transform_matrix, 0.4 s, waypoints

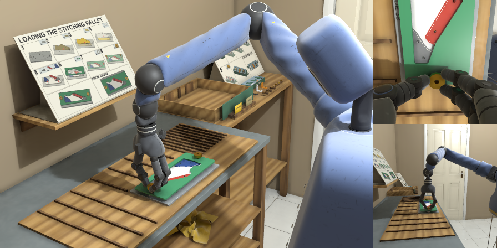R 700 -129 62, 0 0 -100, -99 10 0, 17, tips 0 -20 176, 15 20 178, -15 20 178. Base. Camera -132 906 826, 51 -77 -39, -84 -54 -3
matrix: -0.102 -0.995 -0.001 0.700 -0.995 0.102 0.004 -0.129 -0.003 0.002 -1.000 0.062; gripper: 0.017; thumb: 0.000 -0.020 0.176; index: 0.015 0.020 0.178; middle: -0.015 0.020 0.178
base: 0.000 0.000 0.000

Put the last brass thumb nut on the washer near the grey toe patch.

matrix: -0.773 -0.634 0.001 0.699 -0.634 0.773 0.008 -0.131 -0.006 0.006 -1.000 0.062; gripper: 0.003; thumb: 0.000 -0.013 0.173; index: 0.015 0.014 0.176; middle: -0.015 0.013 0.176
